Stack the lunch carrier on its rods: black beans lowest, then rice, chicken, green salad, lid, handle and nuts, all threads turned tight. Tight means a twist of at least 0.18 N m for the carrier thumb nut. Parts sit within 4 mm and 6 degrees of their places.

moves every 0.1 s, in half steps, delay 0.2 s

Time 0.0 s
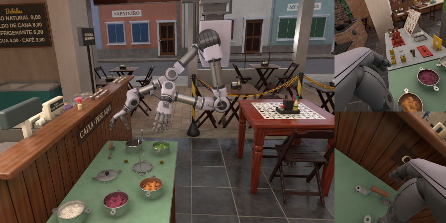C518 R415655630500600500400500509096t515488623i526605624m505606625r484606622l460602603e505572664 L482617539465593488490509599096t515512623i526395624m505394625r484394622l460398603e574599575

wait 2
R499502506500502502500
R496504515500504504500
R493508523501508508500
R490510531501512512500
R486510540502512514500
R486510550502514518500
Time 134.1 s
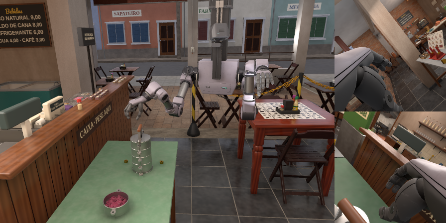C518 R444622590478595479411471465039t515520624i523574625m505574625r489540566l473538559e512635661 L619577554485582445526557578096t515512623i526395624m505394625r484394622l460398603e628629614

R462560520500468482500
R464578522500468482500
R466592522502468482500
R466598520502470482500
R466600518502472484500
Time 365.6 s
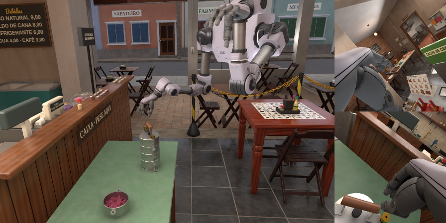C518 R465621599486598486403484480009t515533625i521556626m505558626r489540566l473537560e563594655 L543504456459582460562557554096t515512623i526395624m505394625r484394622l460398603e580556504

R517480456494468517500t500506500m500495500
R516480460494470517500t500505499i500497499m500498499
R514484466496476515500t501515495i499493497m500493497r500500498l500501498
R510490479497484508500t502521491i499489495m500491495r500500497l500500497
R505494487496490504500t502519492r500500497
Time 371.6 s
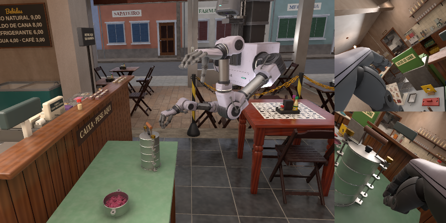C518 R490657630463590476419457460000t515541624i521552625m505550625r488541560l473539555e604631675 L525542494450582472574557536096t515512623i526395624m505394625r484394622l460398603e574594530

R505542453490466517500
R504544451488466516500
R503552453488468516500
R503562455487468514500
R502580464489474511500
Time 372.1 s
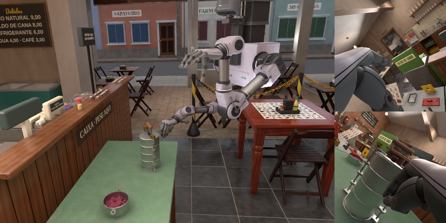C518 R491668618460582459440443444000t515541624i521552625m505550625r488541560l473539555e599631678 L525542494450582472574557536096t515512623i526395624m505394625r484394622l460398603e574594530

R499588476491480509500
R501572488
R500550498
R500528500
hold
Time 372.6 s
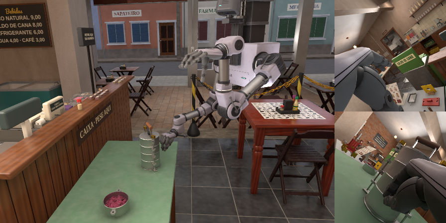C518 R491689609462574445458433439000t515541624i521552625m505550625r488541560l473539555e582631679 L525542494450582472574557536096t515512623i526395624m505394625r484394622l460398603e574594530

hold
R500500500
R500502498
R491512491
R484524484
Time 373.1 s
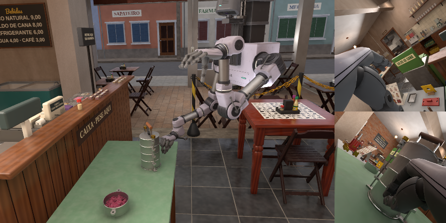C518 R491692609462574445458433439000t515541624i521552625m505550625r488541560l473539555e581631679 L525542494450582472574557536096t515512623i526395624m505394625r484394622l460398603e574594530

R481528478
R482524480
R484516484
R484506486
R486500485
